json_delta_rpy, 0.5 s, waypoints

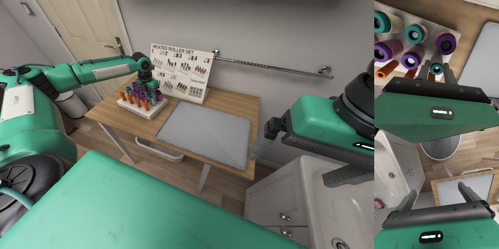R 269 -104 347, 0 1 -100, 0 100 1, 110. L 585 445 89, 0 0 -100, 1 -100 0, 36. Camera 126 31 559, 59 24 -77, 38 -92 0

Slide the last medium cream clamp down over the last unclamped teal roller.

{"right": {"position": {"x": -0.2, "y": -0.3, "z": 0.0}}, "left": {"position": {"x": 0.3, "y": 0.2, "z": -9.8}, "rotation": {"roll": 0.0, "pitch": -0.1, "yaw": 0.0}, "grip": 0.28}}
